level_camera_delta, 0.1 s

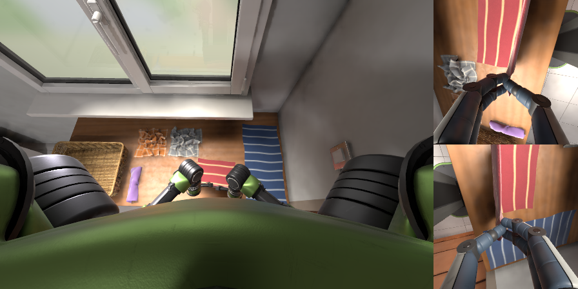R 80 855 100, 0 97 26, 4 -26 97, 0, tips 0 -8 144, 12 1 146, -12 0 146. L -101 856 119, 1 97 25, -4 25 -97, 0, tips 0 5 145, 12 -4 146, -12 -4 147. Base. Head 0 69. Camera 1054, 0 93 36, 100 0 0

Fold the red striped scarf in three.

R501517518499502501500t500520489i500485492m500486492 L500517522499502501500t500478487i500517491m500518491 B500500500
